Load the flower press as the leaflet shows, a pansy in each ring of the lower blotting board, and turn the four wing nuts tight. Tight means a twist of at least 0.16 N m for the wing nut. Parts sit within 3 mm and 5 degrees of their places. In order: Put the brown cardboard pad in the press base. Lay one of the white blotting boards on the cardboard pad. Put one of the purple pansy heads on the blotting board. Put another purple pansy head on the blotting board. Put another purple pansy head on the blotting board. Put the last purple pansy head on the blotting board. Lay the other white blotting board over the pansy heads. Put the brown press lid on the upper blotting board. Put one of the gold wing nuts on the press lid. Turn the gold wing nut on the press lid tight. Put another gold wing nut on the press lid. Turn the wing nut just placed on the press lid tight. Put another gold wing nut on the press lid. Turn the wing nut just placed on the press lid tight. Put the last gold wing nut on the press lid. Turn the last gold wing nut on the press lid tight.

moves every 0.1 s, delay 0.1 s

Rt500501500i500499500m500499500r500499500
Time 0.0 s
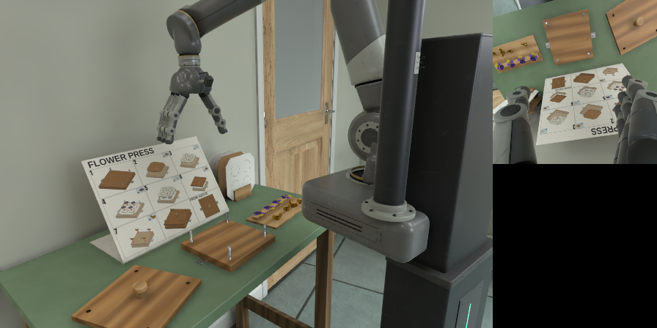C516 R463541478500600500418500442152t500408676i530590678m500590678r470590678e554446448

R501500503500501500500t500509500i500491500m500491500r500491500
R502502508500504500500t500512500i500488500m500488500r500488500
R505504518500508501500t500511499i500489499m500489499r500489499
R508506529500512501500t500508499i500490499m500490499r500490499
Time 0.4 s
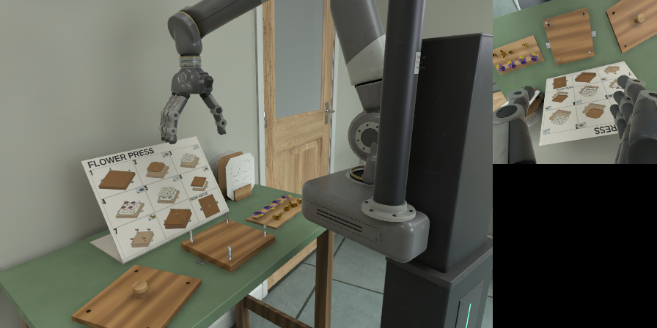C516 R464542482499600500415500448136t500419676i530578678m500578678r470578678e554446449

R511507536500515501500t500507500i500489500m500489500r500489500
R511508540500518502500t500507500i500488500m500488500r500488500
R511508542500519502500t500507500i500488500m500488500r500488500
R512508543500518502500t500507499i500488500m500488500r500488500
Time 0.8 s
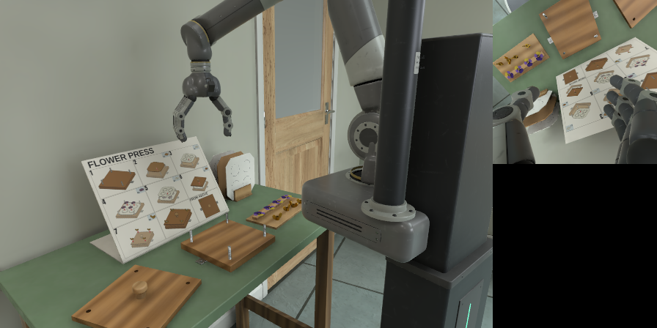C516 R469545500497600500404498472115t500426676i530565678m500565678r470565678e553447454

R512509543501518502500t500508499i500488500m500488500r500488500
R512508542501518502500t500508499i500488500m500488500r500488500
R512508542501518502500t500509500i500488500m500488500r500488500
R512509542500519501500t500510500i500488500m500488500r500488500
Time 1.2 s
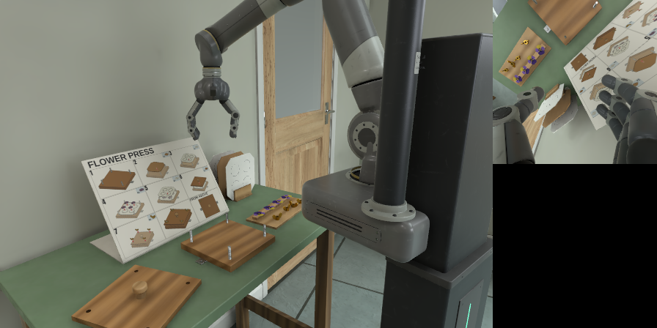C516 R473549516495600501400495496095t500434676i530553678m500553678r470553678e552449459

R512509542500519502500t500511500i500488500m500488500r500488500
R512508542501518502500t500511500i500488500m500488500r500488500
R512508542501518502500t500511500i500488500m500488500r500488500
R512509542501518502500t500512500i500488500m500488500r500488500
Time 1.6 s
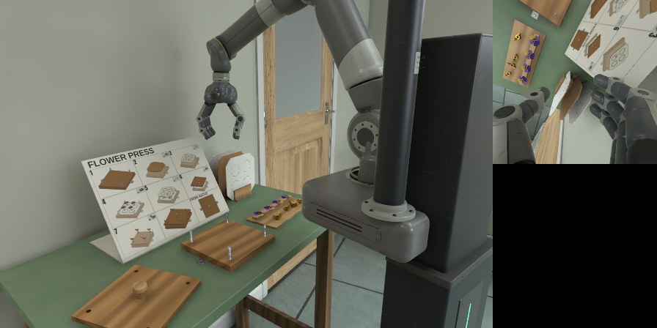C516 R479553538493600503404493528067t500447676i530537678m500537678r470537678e549453469

R512512541501518502500t500512500i500488500m500488500r500488500
R511517538501518502500t500512500i500488500m500488500r500488500
R509522534501517501500t500512500i500488500m500488500r500488500
R508526529501515501500t500512500i500494500m500494500r500494500
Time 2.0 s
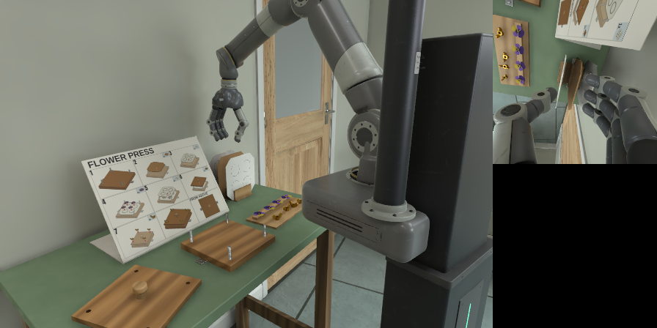C516 R483559553492600505414491551043t500458676i530525678m500525678r470525678e547458475

R505523521501512502500t500512500i500495500m500495500r500495500
R504515512501508501500t500512500i500496500m500496500r500496500
R502507505t500512500
R500503502i500499500m500499500r500499500
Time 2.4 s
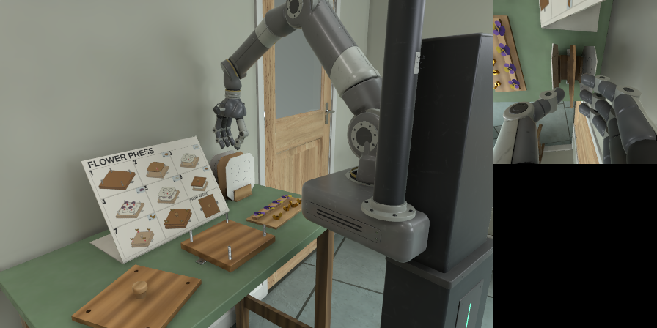C516 R485568562492599507424490564021t500473676i530517678m500517678r470517678e544463482

R500501500500500501500t500505498i500496499m500496499r500496499
Rt500503500i500499500m500499500r500499500
R500499500500500500500t500504499i500498499m500498499r500498499
R499500501t500502501i500501500m500501500r500501500 B499500500
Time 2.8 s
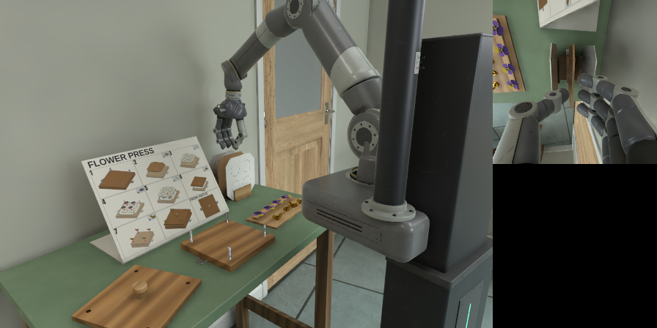C516 R485568562491599507424489564014t500478675i530515678m500515678r470515678e544463482

R498500503t500504499i500498499m500498499r500498499 B497500500
R497500505t500509497i500495499m500495499r500495499 B494500500
R495499506t500501500i500499500m500499500r500499500 B492500500
R494500508t500499501i500503501m500503501r500503501 B490500500
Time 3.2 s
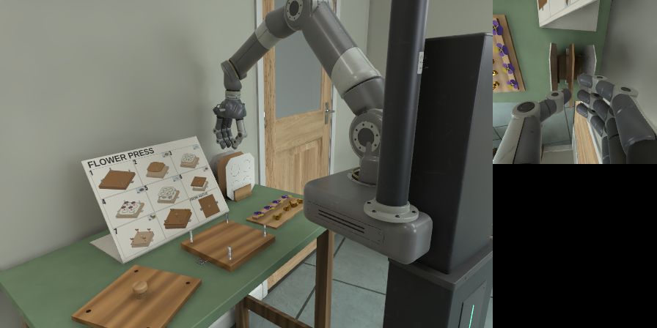C516 R485568562492599507424489564005t500484674i530512677m500512677r470512677e544465482

R493500510i500504501m500504501r500504501 B488500500
R493500511 B486500500
R492499512 B485500500
R492500511 B486500500
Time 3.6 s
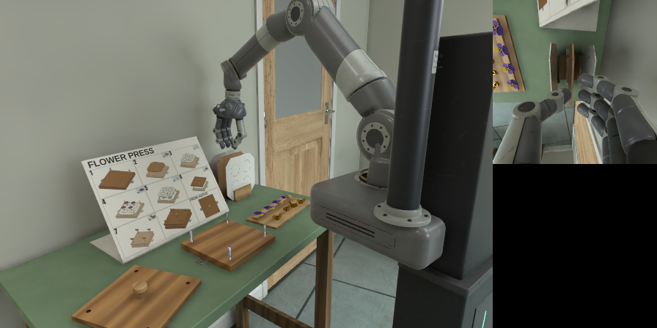C516 R485568562492599507424490564011t500482675i530516678m500516678r470516678e545469481

R493500511 B487500500
R494500510 B488500500
R494500508 B490500500
R495500506 B492500500
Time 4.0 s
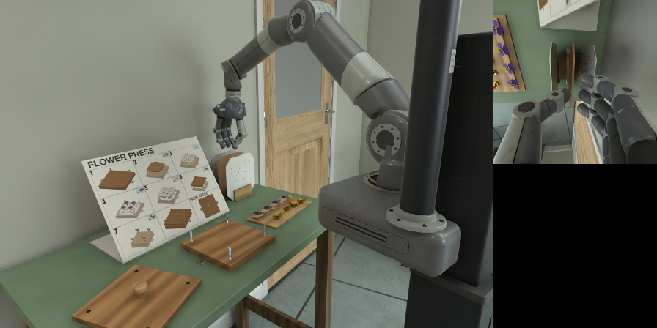C516 R485568562492599507424489564011t500482675i530516678m500516678r470516678e545473480

R497500504 B495500500
R499500502 B498500500
hold
hold
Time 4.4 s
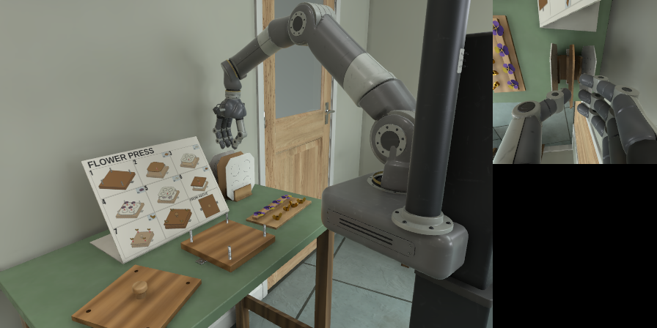C516 R485568562492599507424489564011t500482675i530516678m500516678r470516678e546474479

hold
R501506499
R500514499
R500521499
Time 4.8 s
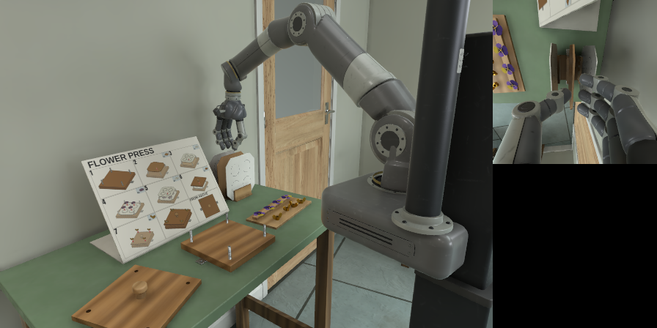C516 R485571562492599507424489564011t500482675i530516678m500516678r470516678e545474480

R500522500
R500519500
R500515500
R500509500
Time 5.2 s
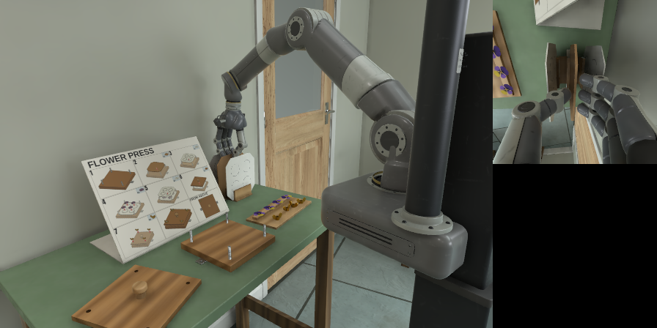C516 R485580562492599507424490564011t500482675i530516678m500516678r470516678e544477482

hold
hold
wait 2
Rt500504500i500495500m500495500r500495500
hold
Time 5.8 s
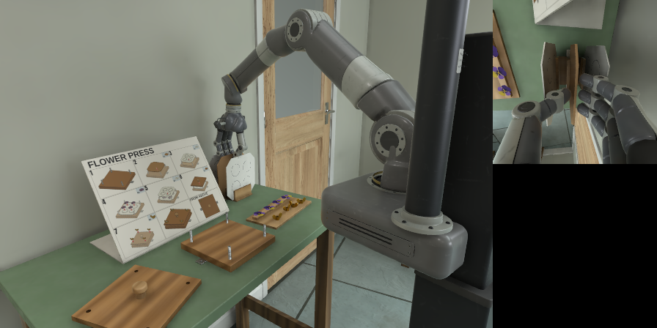C516 R485581562492599507424489564011t500482676i530516678m500516678r470516678e544477482

hold
Rt500504500i500495500m500495500r500495500
Rt500504500i500495500m500495500r500495500
Rt500499500i500495500m500495500r500495500
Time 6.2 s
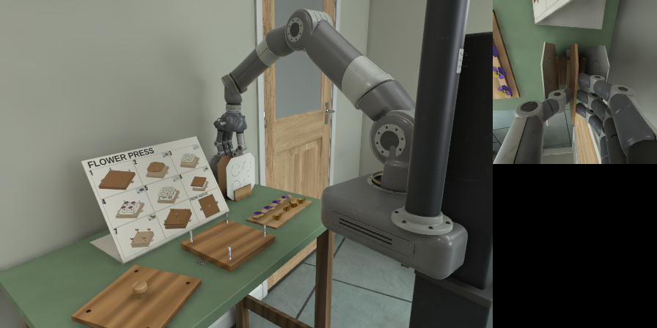C516 R485580562492599507424489564001t500486676i530510678m500510678r470510678e544477482

Rt500506497i500498498m500498498r500498498
Rt500513494i500495497m500495497r500495497
Rt500520490i500493496m500493496r500493496
Rt500518492
Ri500492496m500492496r500492496
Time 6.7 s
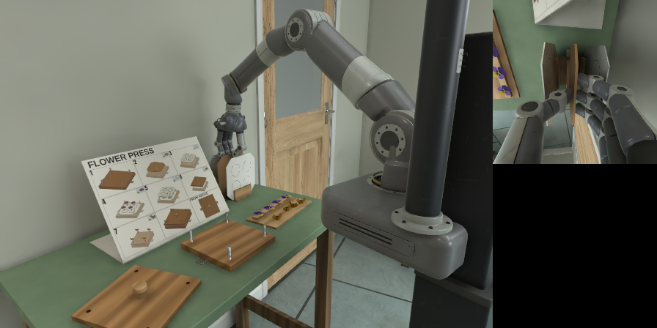C516 R485581562492599507424489564000t500487675i530509677m500509677r470509677e544477482

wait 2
R501493499
R501485500
R500473500
R501464499
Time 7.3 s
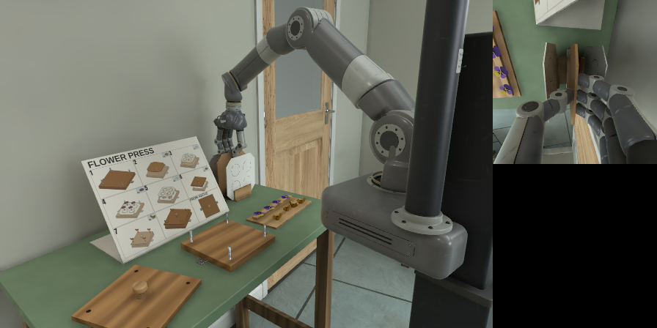C516 R485576562492599507424489564000t500488675i530509677m500509677r470509677e545475480

R507457494504500504500
R513454488508500509500
R518451484510500512500
R520452484510500512500
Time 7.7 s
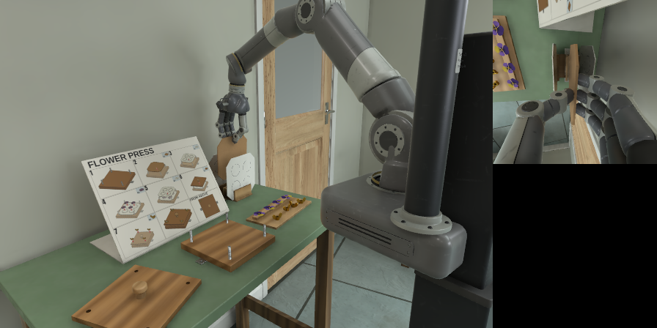C516 R488556558482597515425477562000t500488675i530509677m500509677r470509677e557459467

R518453485509500512500
R515455485508499511500
R509469482504494508500
R502487478501489506500
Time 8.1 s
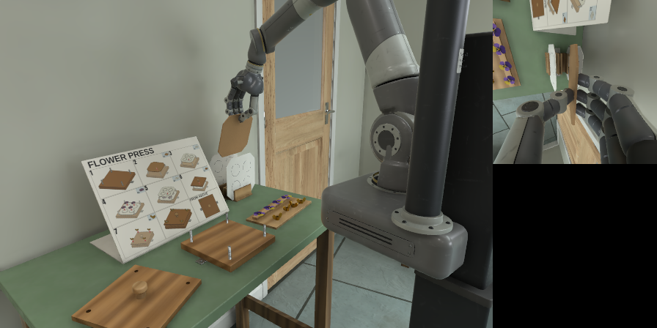C516 R495536552465590528430456557000t500488675i530509677m500509677r470509677e571448451

R499504474499486506500
R499513470498484507500
R500516469499483507500
R500516470499482507500
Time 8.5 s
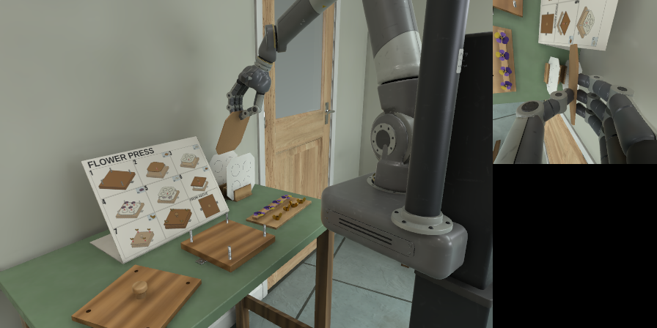C516 R495538539452586518424449541000t500488675i530509677m500509677r470509677e576446446

R499517469498482508500
R499517469498483508500
R499517469499483507500
R499517469499482507500
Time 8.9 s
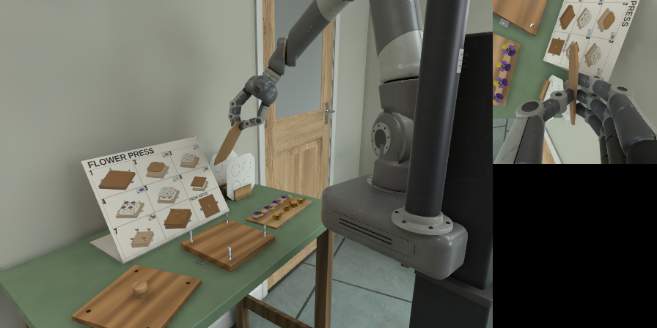C516 R495545525440580503422441521000t500488675i530509677m500509677r470509677e579445446

R499518469498482508500
R499519470498483508500
R499519470499483507500
R499519469499483507500
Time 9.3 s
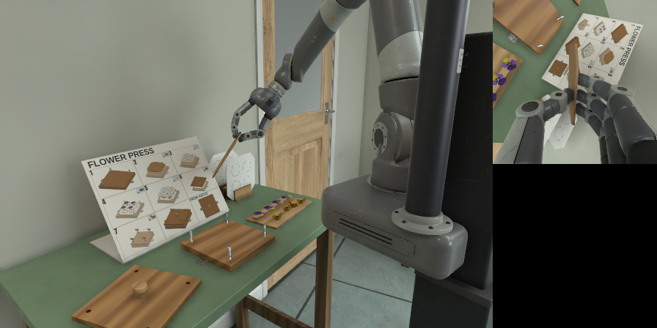C516 R495553511433572485427432501000t500488675i530509677m500509677r470509677e580447451

R499520469499483507500
R498521470499483508500
R498521470499483508500
R498521470499483507500
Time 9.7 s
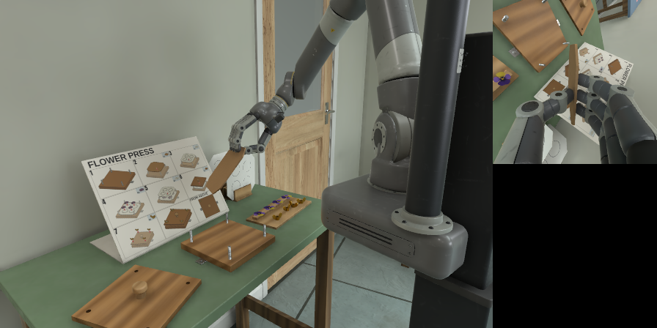C516 R494561498431565469435425486000t500488675i530509677m500509677r470509677e581449458

R498521469499483507500
R499522469499483507500
R499522470499483507500
R498522471499483507500
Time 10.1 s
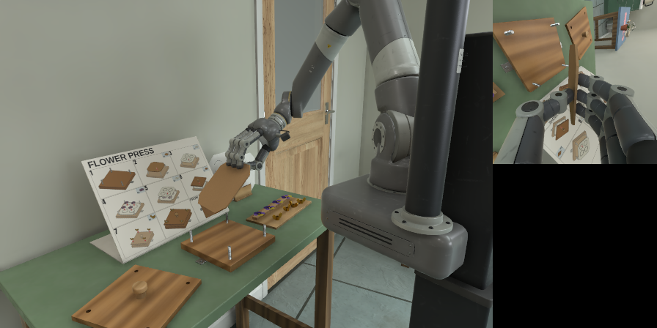C516 R493571482436556448452417470000t500488675i530509677m500509677r470509677e581458473

R498521472499484506500
R498520476500487505500e499520525
R499517486500493503500e506518522
R500513496e509515517
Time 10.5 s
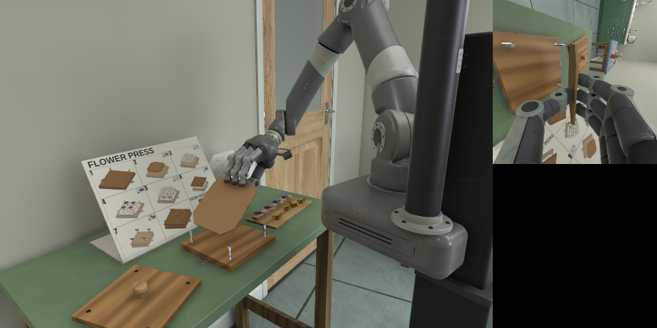C516 R493581471444550434467413462000t500488675i530509677m500509677r470509677e581467485

R501507500500499500500e507509509
hold
R500500500
hold
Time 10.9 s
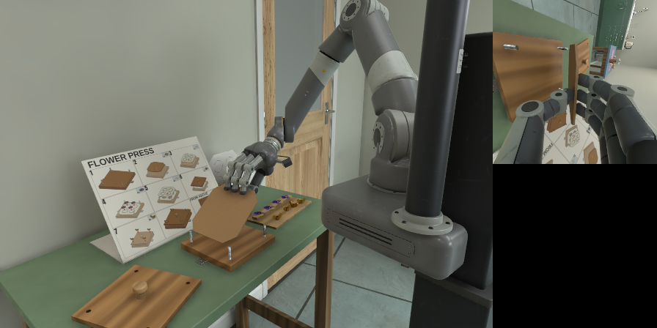C516 R493583470444550434468413462000t500488675i530509677m500509677r470509677e582469487

R500501500
R499506499
R498512499500501500500e504510511
R498518499e509517517
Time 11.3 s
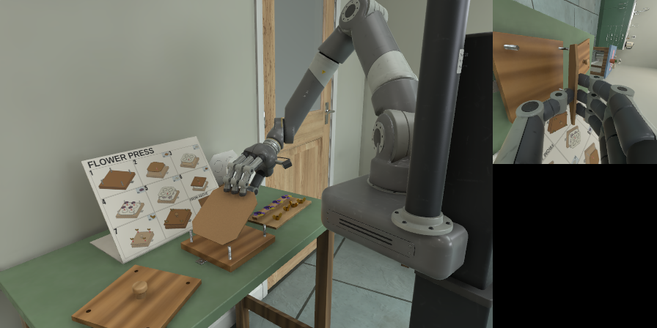C516 R492586470444550434468413462000t500488675i530509677m500509677r470509677e583471490

R500520500e510521519
R500516500e508518514
R500510500e506512509
R500505500e503505504
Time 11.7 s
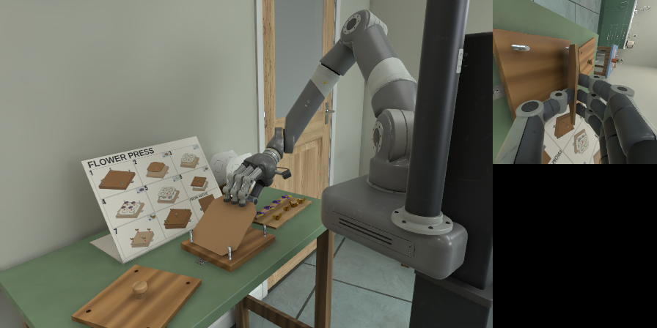C516 R492593470444550434468413462000t500488675i530509677m500509677r470509677e586479496

Re501501501
hold
hold
R502505502t500508496i500496498m500496498r500496498
R505511505t500499500i500499500m500499500r500499500e507512508
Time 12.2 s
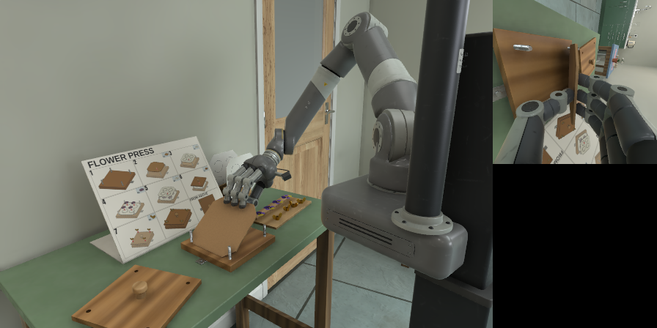C516 R492594470444550434468413462000t500488675i530510677m500510677r470509677e587480497

R506515507t500498500i500501500m500501500r500501500e512518512
R507518507t500498500i500503500m500503500r500503500e509519513
R506520507t500498500i500504500m500504500r500504500e504517511
R505520506e502517510
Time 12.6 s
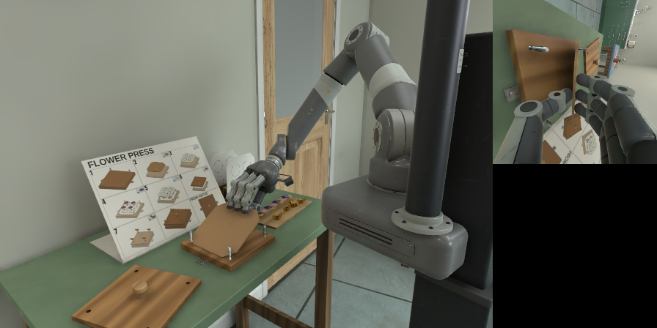C516 R495601473444550434468413462004t500485675i530512677m500511677r470511677e590488502

R504519505500500499500e505519510
R504518504e509520510
R504512505
R505505505
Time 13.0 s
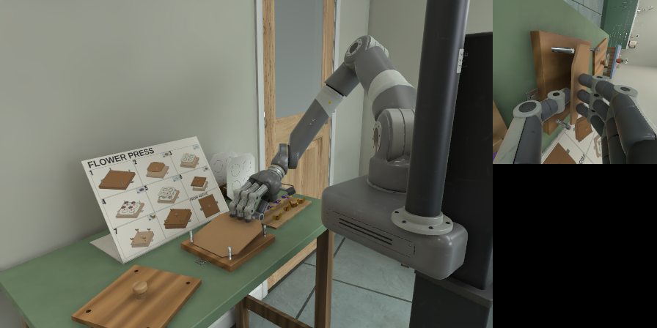C516 R497609475444550434467413462007t500483675i530514678m500514677r470514677e593496506

R506502506
R506500507
R506500507
R506500507
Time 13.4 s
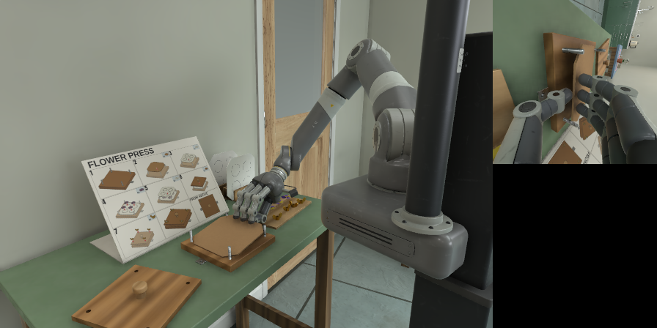C516 R499610478444550434467413462007t500483675i530514678m500514678r470514677e595496506

R506498507
R507494509
R507484509t500499500i500501500m500501500r500501500
R506475507i500502500m500502500r500502500
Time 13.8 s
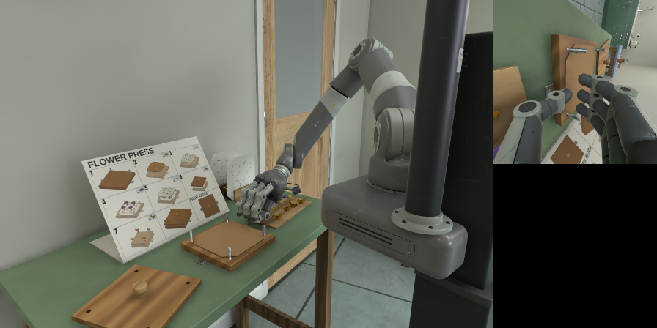C516 R502608482444550434467413462007t500483675i530514678m500514678r470514677e597493505

R504477504t500498500
R502483502
R501491501
hold
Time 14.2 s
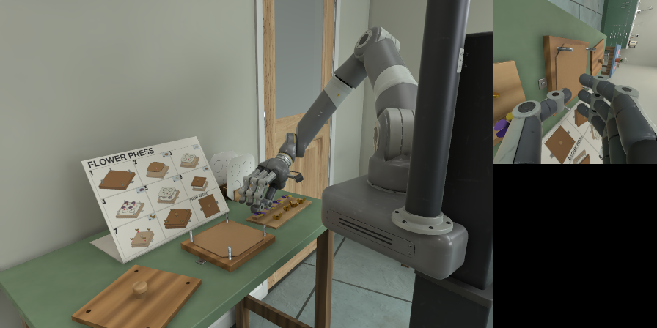C516 R504599484444551434467414462011t500482675i530516678m500516678r470516678e598487501

hold
hold
R499494501t500491501i500510501m500510501r500510501
R498487503500502499500t500488501i500513501m500513501r500513501
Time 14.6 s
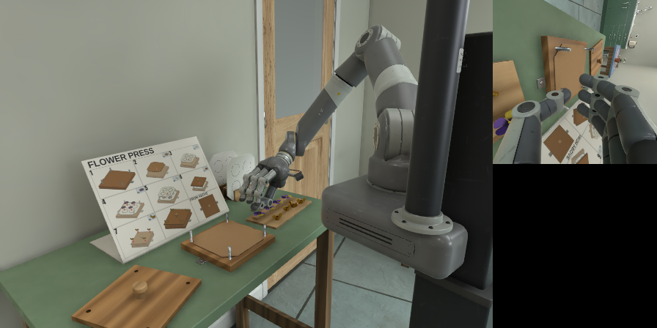C516 R504599484444550434467413462011t500481675i530516678m500516678r470516678e599487501

R495483510500507495500i500511500m500511500
R491483517501511492500t500493500r500506500
R489482522501514490500
R488481524501515490500i500501500m500501500
